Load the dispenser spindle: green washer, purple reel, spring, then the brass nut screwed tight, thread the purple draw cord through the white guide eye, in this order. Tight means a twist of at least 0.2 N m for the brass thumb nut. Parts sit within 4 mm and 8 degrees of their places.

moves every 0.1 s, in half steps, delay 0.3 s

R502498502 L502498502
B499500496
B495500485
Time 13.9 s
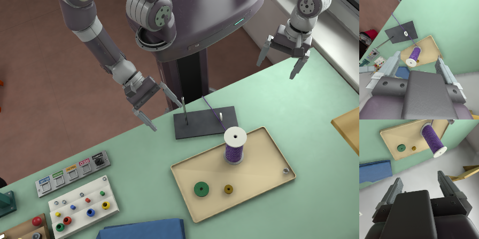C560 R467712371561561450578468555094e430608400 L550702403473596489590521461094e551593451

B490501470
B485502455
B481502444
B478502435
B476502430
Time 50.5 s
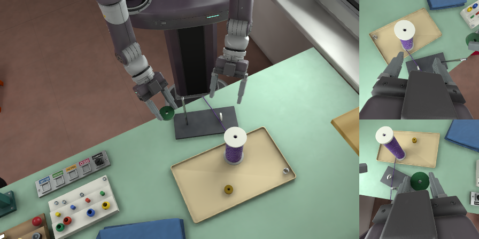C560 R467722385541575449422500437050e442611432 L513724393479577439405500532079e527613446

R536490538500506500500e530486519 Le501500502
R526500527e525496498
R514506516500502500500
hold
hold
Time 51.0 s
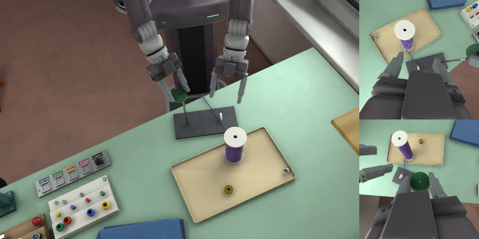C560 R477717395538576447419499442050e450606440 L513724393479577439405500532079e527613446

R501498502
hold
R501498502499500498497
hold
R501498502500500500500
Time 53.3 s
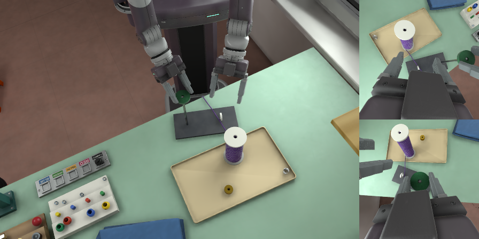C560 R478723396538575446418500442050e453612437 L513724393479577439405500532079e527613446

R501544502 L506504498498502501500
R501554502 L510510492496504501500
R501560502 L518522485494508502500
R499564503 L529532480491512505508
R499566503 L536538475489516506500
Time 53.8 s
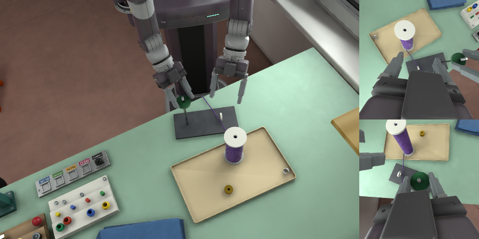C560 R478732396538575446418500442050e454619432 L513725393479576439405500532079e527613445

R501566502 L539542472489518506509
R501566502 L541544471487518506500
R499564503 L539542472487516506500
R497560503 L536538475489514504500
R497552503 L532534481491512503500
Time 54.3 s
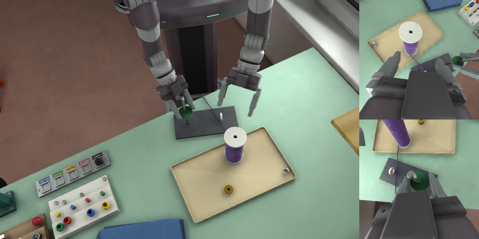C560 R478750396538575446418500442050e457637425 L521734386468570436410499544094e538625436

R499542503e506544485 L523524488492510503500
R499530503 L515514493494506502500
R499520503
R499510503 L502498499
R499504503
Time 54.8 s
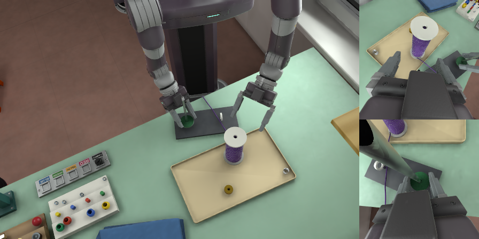C560 R478766396538575446418500442050e458654421 L530744380456562435417500556094e551640430

hold
hold
hold
hold
hold
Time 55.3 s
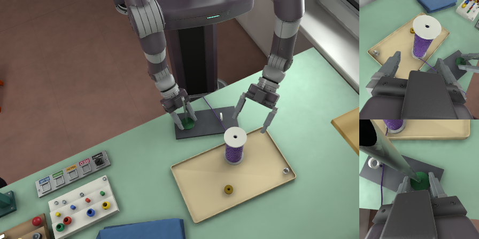C560 R478769396538575446418500442050e458657421 L531745379455561435418500557094e552641429

hold
R497498503
hold
hold
R499500503
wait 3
R499498503500500500515 L492500496
R499498503500500500518 L484502489
L473506477
R499496503 L464510468
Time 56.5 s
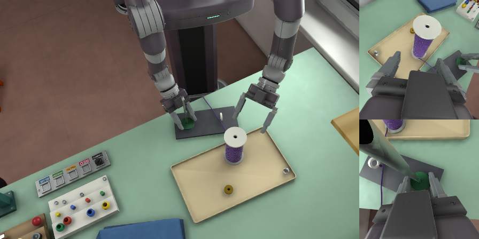C560 R478769396538575446418500442050e458657421 L531745379455561435418500557094e552641429

R494492508 L462510462
R487486517 L466510461
R477478525 L468510460
R469472525500498500500 L471508463
R457472510500496500500 L478504474
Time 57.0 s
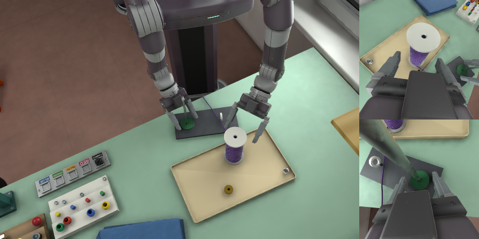C560 R476767398538576446418500442068e457656421 L522748370455561435418500557094e544645424

R447474488500494500500 L488502483500500500496
R441476463500492500500 L494502494
R438478443500490500497 L497498499500500500496
R440478434500488500500
R446476428500488500497 L501498502500500500496
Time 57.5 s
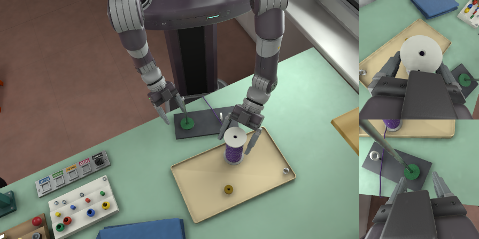C560 R466761399539576448420500440068e446650420 L517750363455562435418500557090e540648422

R461474422500490500497
R479470419501490502497 L501498502500500500496
R505468420501490502497
R529466425500490500497 L501498502498500501496
R552468434500490500497
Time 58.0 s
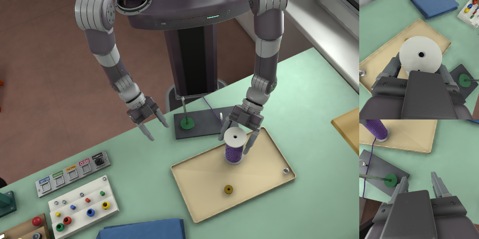C560 R452754377545576453428500431061e427642414 L517750363455562435418500557078e540648422

R568470445500488500497 L503498501500500500496
R580472456500488500497
R583478465500490500497 L501498502500500500496
R583480472498490501497
R575482479498490501497 L499498503500500500496
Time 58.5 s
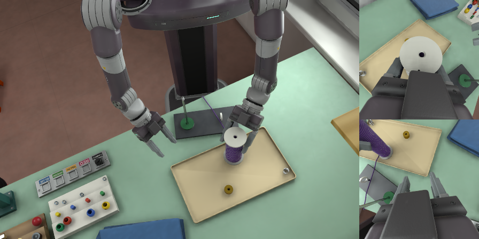C560 R466747360549577459436500424053e438637408 L517750363455561435418500557070e540648422

R555486488500492500497
R534492495500496500497 L499498503500500500496
R515496499499498498497
R504496501499500498497 L499498503500500500496
R499498503500500500497
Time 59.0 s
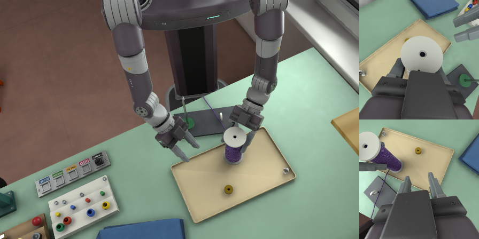C560 R483743354552577462441500419046e448636406 L517750363455562435418500557061e540648422

R499498503500500500497 L501498502500500500496
hold
L501490502
L501480502
L501456502
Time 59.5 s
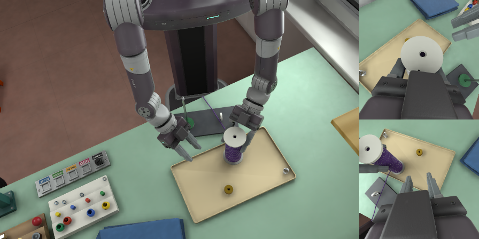C560 R484743354552577463441500419040e449636406 L517750363455562435418500557060e540648422

L499434504
L503406508
L505390509
L510382511
L512384517
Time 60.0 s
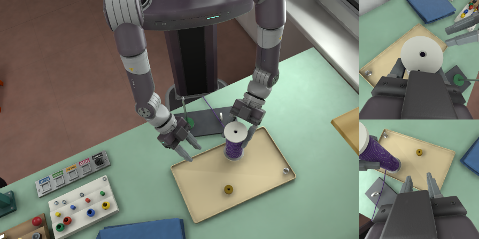C560 R484743354552577463441500419040e449636406 L517739363455562435417500556060e540640424

L516386522
L521384525
L525388530
L529388535
L532392538
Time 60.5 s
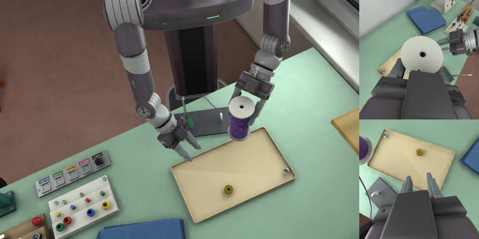C560 R484743354552577463441500419040e449637406 L521709368456562435417500556060e541614436

L533396542
L536400545
L539400546
L539402548
L542402549
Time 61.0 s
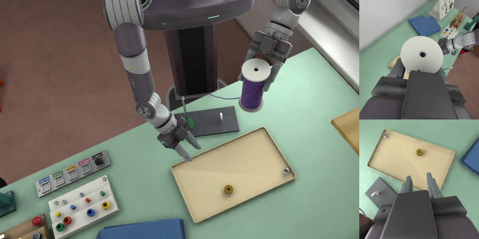C560 R484743354552577463441500419040e449637406 L530680377456562435417500556060e541593456

L542406549
L542406549
L542406549
L540406550
L539402548
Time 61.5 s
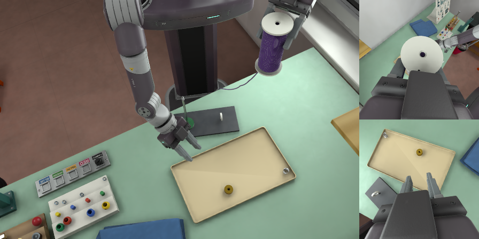C560 R484743354552577463441500419040e449637406 L542652392455562435417500556060e535582480

L539402546
L535406541
L531416536
L522436526498502501500
L512458517
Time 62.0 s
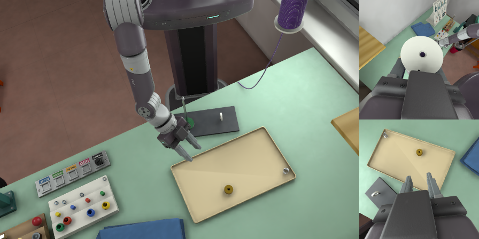C560 R484743354552577463441500419040e449637406 L553627404456562435417499556060e528580487

L505478509498500501505
hold
L499496503
hold
hold
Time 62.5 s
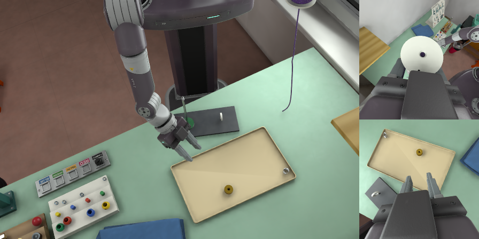C560 R484743354552577463441500419040e449637406 L557618408455561435418499557060e527580487

hold
hold
hold
hold
hold
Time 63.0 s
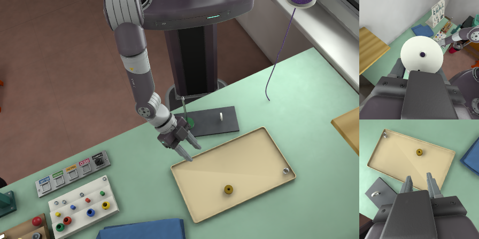C560 R484743354552577462441500419040e449637406 L557618408455561435418499557060e527580487

hold
hold
hold
hold
hold
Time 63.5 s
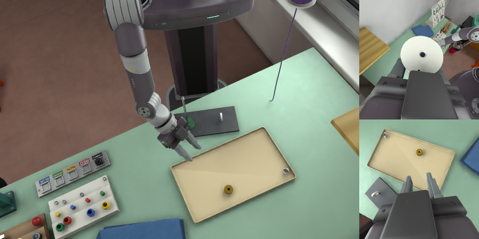C560 R484743354552577462441500419040e449637406 L557618408455561435418499557060e527580487

hold
hold
hold
hold
R501498496 L492504501499502498500
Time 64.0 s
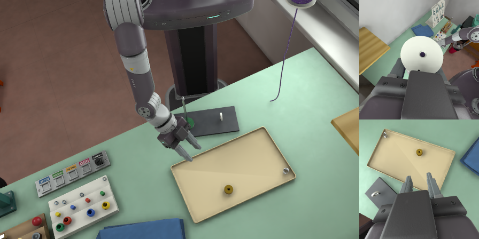C560 R484743354552577462441500419040e449637406 L557618408455561435418499557060e527580487

R499498485 L480516496499504498500
R499500473500504500500 L465532491500506500500
R502498461 L451546487500508500500
R505498452500506500500 L442558484500510500500
R504498444498506501500 L435564482500510500500
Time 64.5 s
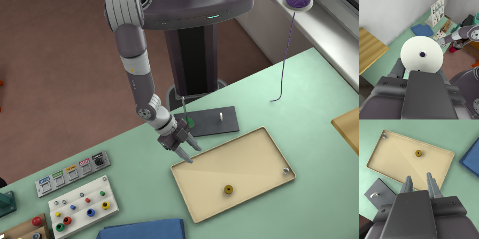C560 R484743350552577462441500420040e449638405 L553622406454562436419500559060e527580488

R504498448498506501500 L433566483501512502500
R502496455500506500500 L435566482501512502500
R502496468 L435566482500512500500
R500498481 L435568482498510501500
R499498492 L435566482498510501500
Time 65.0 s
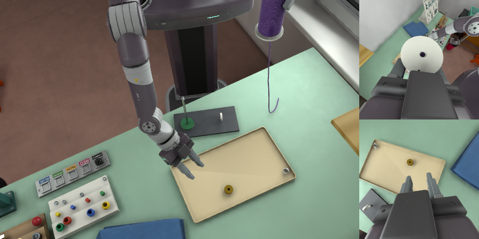C560 R485743338550577460437500422040e450642401 L537638400448562441425500566060e528581489

L435566482500512500500
L433566483500512500500
L434566480500512500500
L434566480500512500500
L434568480500510500500
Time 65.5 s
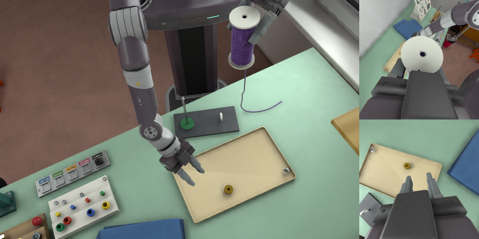C560 R485743334549577459436500423040e451644399 L519658394442561446432500573060e534582481

L435566482500510500500
L435566482500512500500
L434566480498512501500
L436566479498510501500
L442560484500510500500
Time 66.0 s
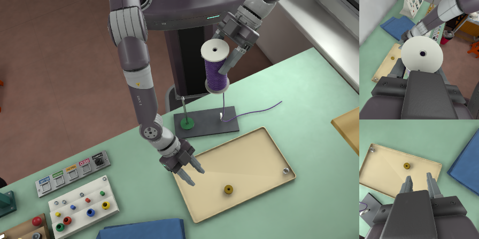C560 R485743334549577459436500423040e451644399 L501677388437562453440500580060e535587463

L449552486500510500500
L463536489
L477522495498504501500
L489508499
hold
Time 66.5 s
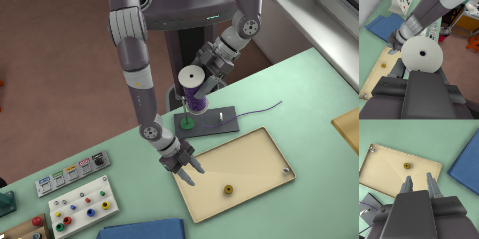C560 R485743334549577459436500423040e451644399 L485694382433562459448500586060e528600443

hold
hold
hold
hold
L501494502
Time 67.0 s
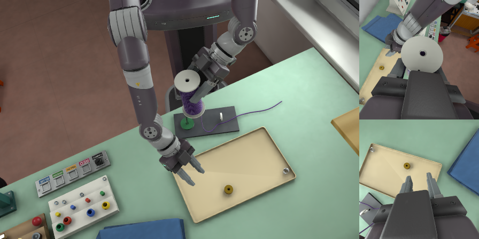C560 R485743334549577459436500423040e451644399 L484696381432561460449500586060e528601442

hold
hold
hold
hold
hold
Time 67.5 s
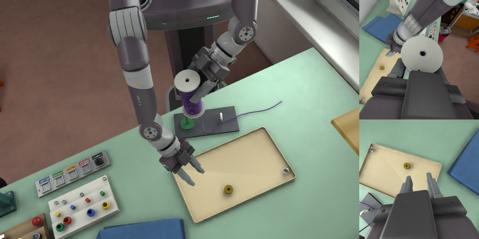C560 R485743334549577459436500423040e451644399 L484696381432561460449500586060e528601442

hold
hold
hold
hold
L501498504
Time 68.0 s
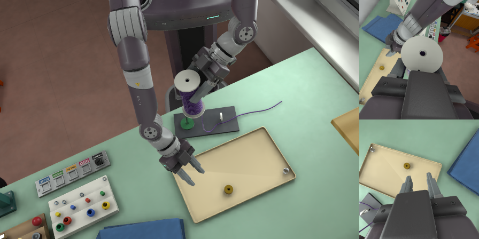C560 R485743334549577459436500423040e451644399 L484696381432561460449500586060e528601442

hold
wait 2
L495498510
L488500521
L481500536499500503500
L472500548497500505500
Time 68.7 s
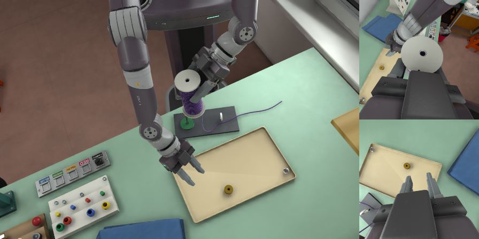C560 R485743334549577459436500423040e451644399 L484696381432561460449500586060e528601442

L469502553
L469502553499502504500
L477500539
L486500526499500503500
R501498502 L494498513
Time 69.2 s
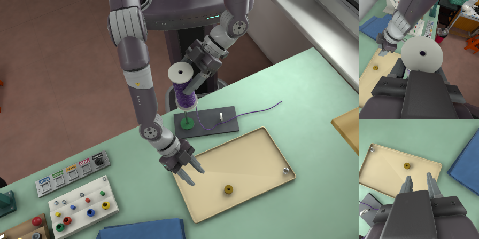C560 R485743334549577459436500423040e451644399 L477697392431559459449500586060e524601448

L498498507
hold
hold
hold
hold
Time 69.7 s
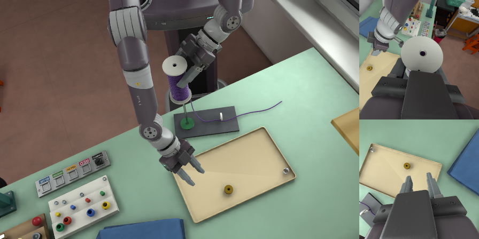C560 R485743334549577459436500423040e451644399 L474697396430558459449500586060e523601449

hold
hold
hold
hold
hold
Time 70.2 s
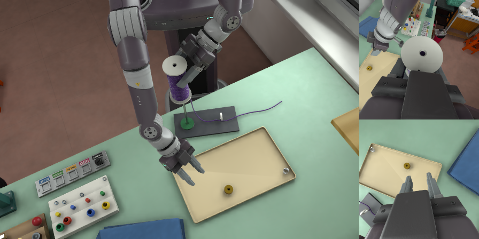C560 R485743334549577459436500423040e451644399 L474697396430558459449500586060e523601449

hold
hold
hold
L503500503
L505502503
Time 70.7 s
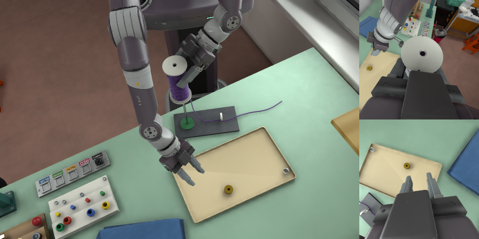C560 R485743334549577459436500423040e451644399 L474697396430558459449500586060e523601449

L507506502
L508510504
L506512504
L503512503
L501510502
